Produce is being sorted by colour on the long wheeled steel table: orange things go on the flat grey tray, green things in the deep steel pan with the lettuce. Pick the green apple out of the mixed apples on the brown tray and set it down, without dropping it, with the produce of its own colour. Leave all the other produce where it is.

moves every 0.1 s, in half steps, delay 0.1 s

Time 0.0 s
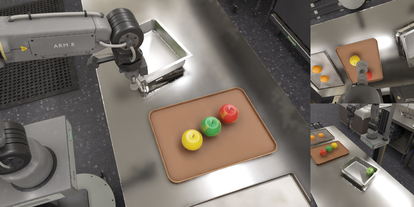C558 R480641352500600500473500596040e399579321

hold
R512508501
R530518502
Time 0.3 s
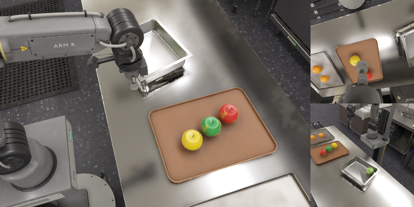C558 R482642352500600500473500596040e400579321

R555532501
R574544502
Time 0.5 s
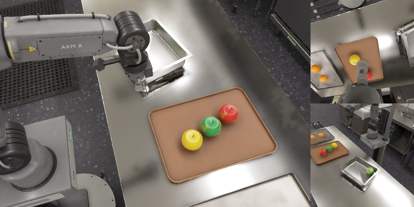C558 R489646352500600500473500596040e405580324

R585552503
R590556503
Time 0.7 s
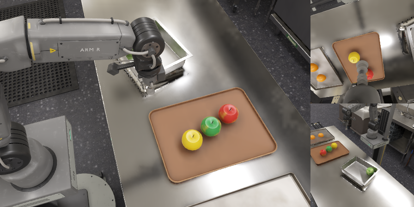C558 R499652352499600500473500596040e414583327

R590558503
R588560502
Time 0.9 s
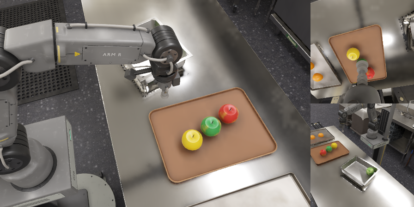C558 R506657352499600500473500596040e424588331

R588562502
R587562504
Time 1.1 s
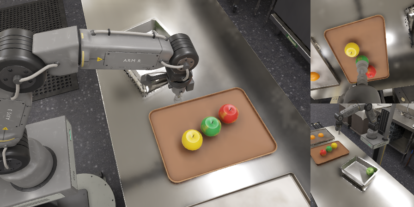C558 R518665353499600500473500596040e434594333

R585564503
R581568502
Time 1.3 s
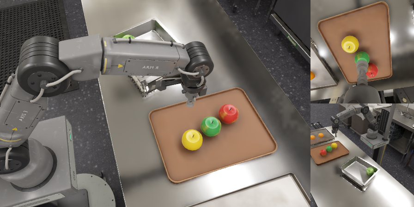C558 R528673353499600500473500596040e443602335

R577570502
R569570501
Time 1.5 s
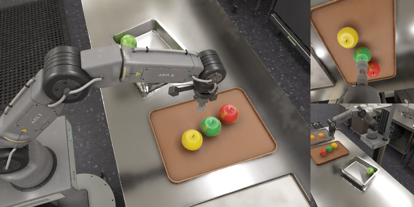C558 R534679353499600500473500596040e451611336

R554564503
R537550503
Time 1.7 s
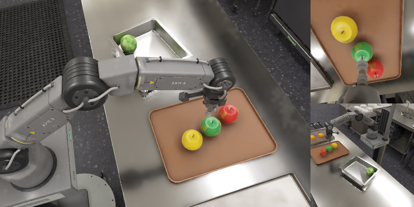C558 R541688353499600500473500596040e457620336

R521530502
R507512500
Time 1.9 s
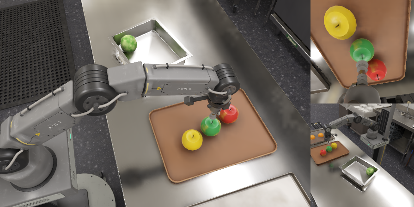C558 R543690354500600500473500596040e459624336

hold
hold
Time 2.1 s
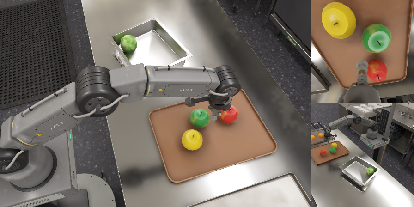C558 R543690353500600500473500596040e459624336

R498500503
R487500513
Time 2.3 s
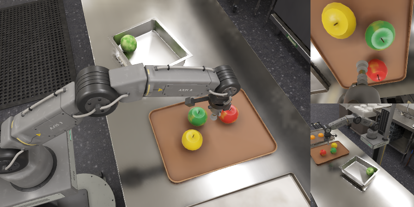C558 R543690354500600500473500596040e459624336

R473500525
R461506539
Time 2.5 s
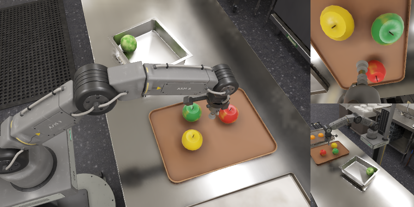C558 R540690356500600500473500596040e457621338

R457516545500500500460
R466526535
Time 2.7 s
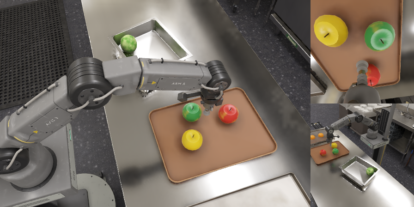C558 R535692361500600500473500596040e454618340

R479534520
R493532507
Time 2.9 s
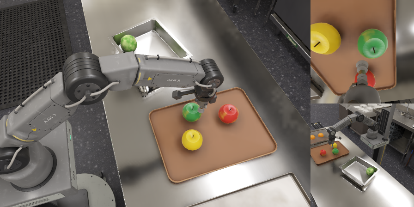C558 R533696364500600500473500596000e453617341

R499524502
R500510500
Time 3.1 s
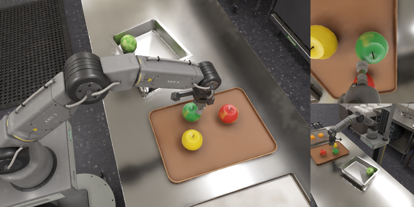C558 R533699364500600500473500596000e454618342

R500502500
R500500500
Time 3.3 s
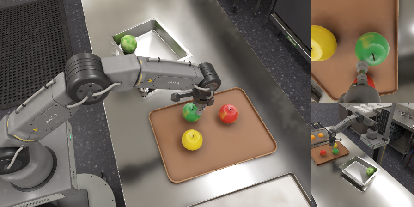C558 R533699364500600500473500596000e454618342

hold
R500498500500500500540
R499482502
R495468504
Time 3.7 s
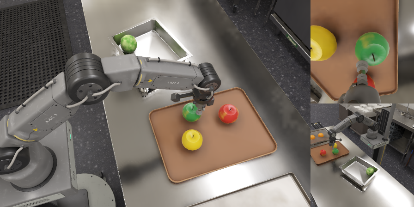C558 R533698364500600500473500596000e453618342

R481470516
R469484527500500500484
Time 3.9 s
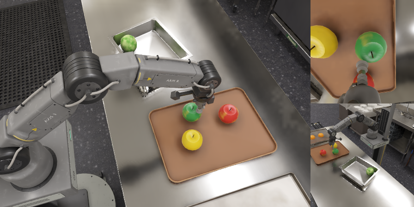C558 R532694365500600500473500596040e452615342

R474510524
R486532510
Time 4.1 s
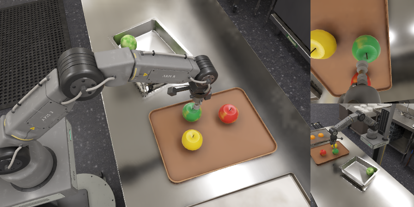C558 R528693368500600500473500596040e450614343

R496532502
R499522502
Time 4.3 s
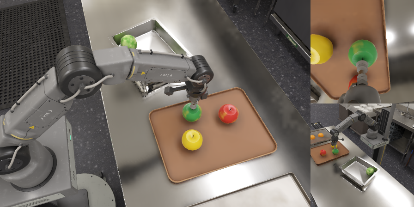C558 R527698369500600500473500596000e450615344

hold
R500504500
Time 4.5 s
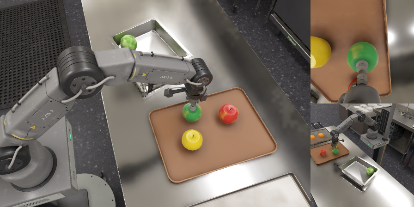C558 R527699369500600500473500596000e451615344

hold
hold
R500482500
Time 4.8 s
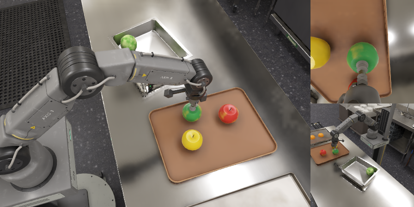C558 R527699369500600500473500596000e451615344

R500460500
R499436502
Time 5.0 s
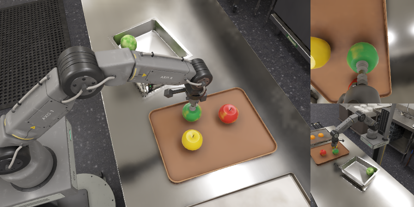C558 R527697369500600500473500596000e450614343

R497420508
R489422524
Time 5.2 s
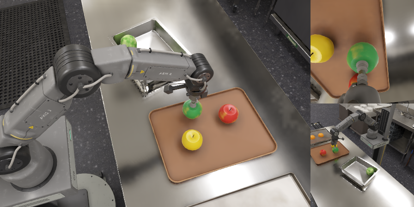C558 R527689369500600500473500596000e448611343

R480432540
R476458546
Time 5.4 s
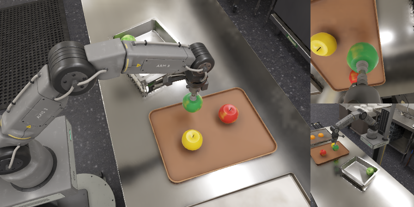C558 R525679374500600500473500596000e445608344

R475482544
R485494526
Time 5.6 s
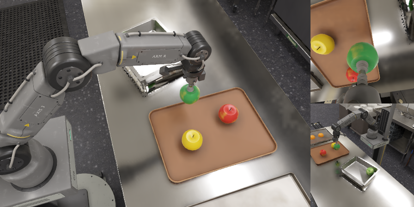C558 R522677378500600500473500596000e443607346

hold
hold
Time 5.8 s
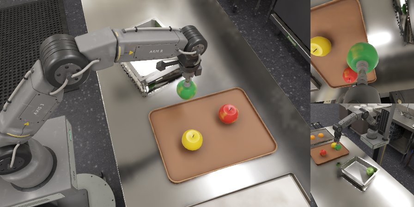C558 R521676380500600500473500596000e443607346

hold
R487500525
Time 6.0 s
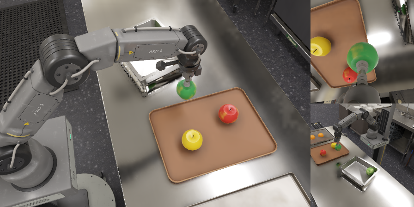C558 R521677380500600500473500596000e443607346

R475500551
R463500572
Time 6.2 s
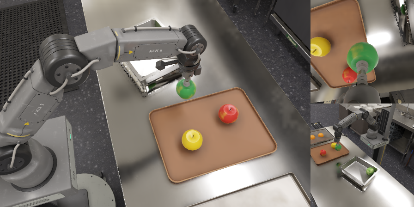C558 R519677384500600500473500596000e442607348

R455498583
R451498590
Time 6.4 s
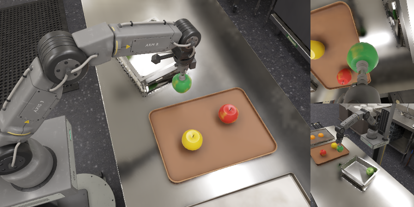C558 R515677392500600500473500596000e440607352

R449500591
R449500591
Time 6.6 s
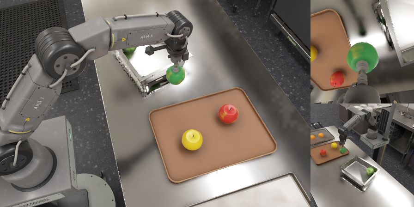C558 R508677405500600500473500596000e438609356

R449500591
R451502593
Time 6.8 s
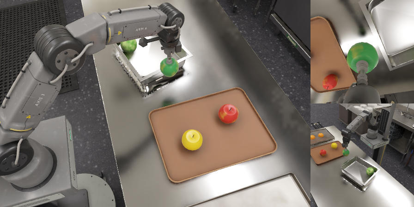C558 R502677415500600500473500596000e436611361

R452508591
R453522586
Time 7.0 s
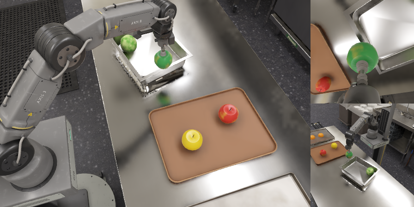C558 R497678425500600500473500596000e434614366

R457538580
R468560561
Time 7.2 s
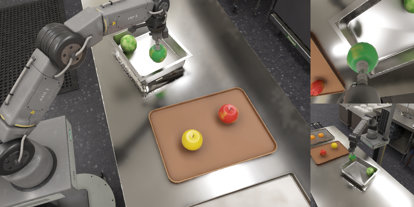C558 R492682435500600499473501596000e434619371

R478574539
R489568519
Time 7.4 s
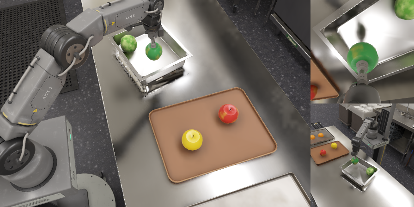C558 R490688438500600499473501596000e433624374

R497554505
R500538500
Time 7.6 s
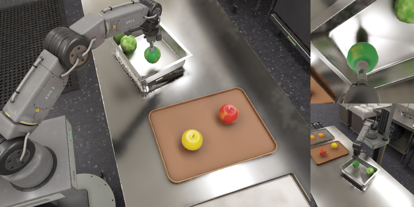C558 R489695440500600500473500596000e434626375

R501524498
R501510498
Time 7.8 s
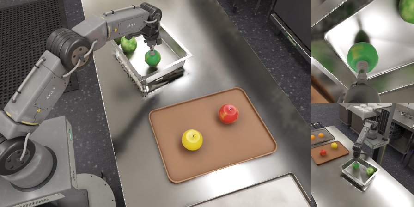C558 R489699440500600500473500596000e434627376

hold
R500502500
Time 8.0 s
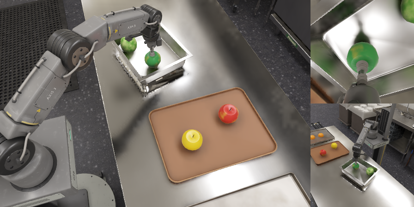C558 R489699440500600500473500596000e434627376

hold
R500504500500500500530
hold
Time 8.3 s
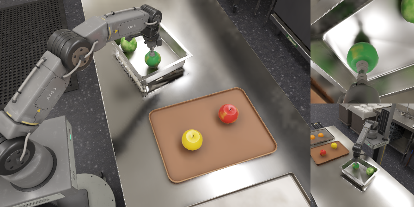C558 R489699440500600500473500596000e434627376

hold
hold
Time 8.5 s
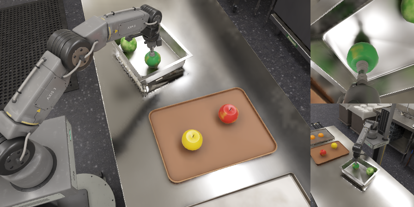C558 R489700440500600500473500596040e434627376

hold
hold
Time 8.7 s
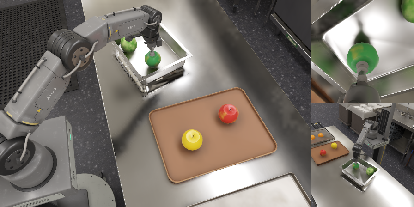C558 R489700440500600500473500596040e434627376

R500498500
R500482500
R500464500
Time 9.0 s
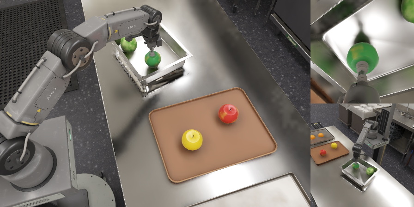C558 R489699440500600500473500596040e434627376

R498444496
R495432494
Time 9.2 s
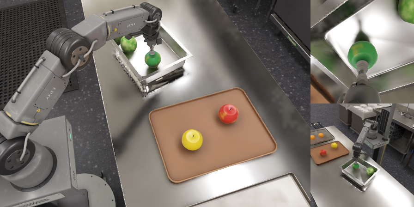C558 R489692440500600500473500596040e433624375

R486426485
R478430475
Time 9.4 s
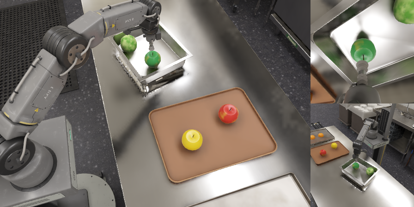C558 R488686439500600500473500596040e432619373

R476444471
R479460478
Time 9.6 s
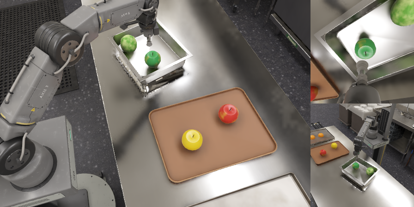C558 R485679436500600500473500596040e429613369

R488480489
R496494495
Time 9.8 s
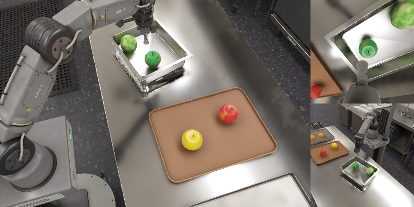C558 R483675434500600500473500596040e427610368

hold
hold
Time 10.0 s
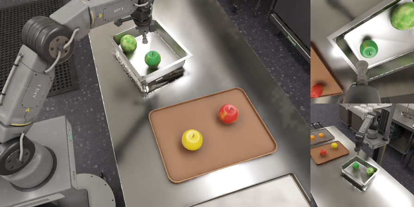C558 R483675433500600500473500596040e427610368

hold
hold
